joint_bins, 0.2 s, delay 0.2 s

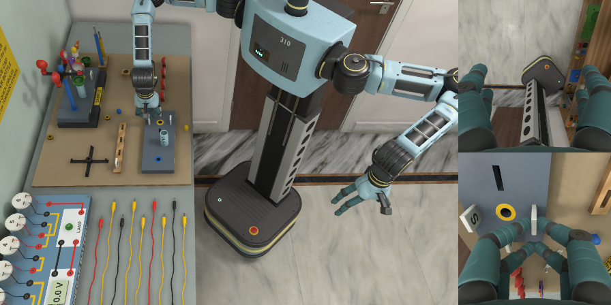R joints 87 63 -119 109 -103 73 -89, 377 -319 68, -14 -16 -98, 76 -65 0, 0, tips 19 -9 130, 19 8 131, -19 5 130, -19 -5 130. L joints 75 124 -80 130 -85 83 -33, 251 469 239, 0 0 -100, 77 -64 0, 112, tips 19 66 131, 19 -66 131, -19 -66 131, -19 66 131. Torso joints 821. Base. Camera 941 525 1139, -48 -38 -79, -70 71 8

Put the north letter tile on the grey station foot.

128 128 128 128 128 128 128 0 128 126 129 128 130 129 128 130 129 128 126 129 128 128 128 128 128 128 128 255 128 128 128 128 128 128 128 128 128 128 128 128 128 128 128 128
